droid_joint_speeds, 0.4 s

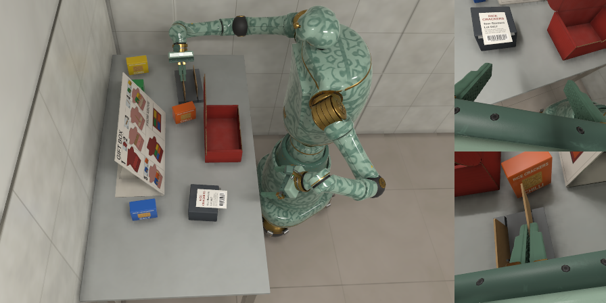R joints 71 29 -49 55 -114 106 -112, 603 -172 942, -7 70 -71, 99 10 0, 2. L joints -38 36 75 136 -107 98 -62, 284 431 1035, 66 -39 -65, -51 -86 1, 110. Torso joints 308. Base. Camera 563 1187 2352, -8 -56 -83, -100 6 5

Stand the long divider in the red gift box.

[0.22, 0.17, 0.10, 0.31, -0.03, 0.35, 0.21, 1.00, 0.00, 0.00, 0.00, 0.00, 0.00, 0.00, 0.00, 0.00, 0.000, 0.000, 0.000, 0.000]
